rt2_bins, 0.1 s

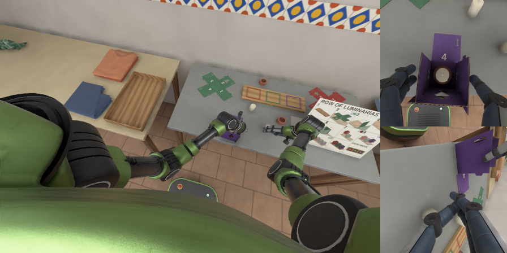R 587 -365 78, 16 69 -71, 16 69 70, 0, tips 0 26 138, 12 21 155, -12 24 156. L 547 -143 109, 44 -4 -90, -10 -100 0, 103, tips 0 60 147, 12 -61 148, -12 -60 148. Base. Camera 94 15 908, 43 12 -90, 27 -96 0

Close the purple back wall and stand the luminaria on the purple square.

0 128 128 128 128 128 128 255 128 128 128 128 128 128 128 128 128 128 128 126 128 128 128 75 128 126 128 128 130 128 128 130 128 128 128 128
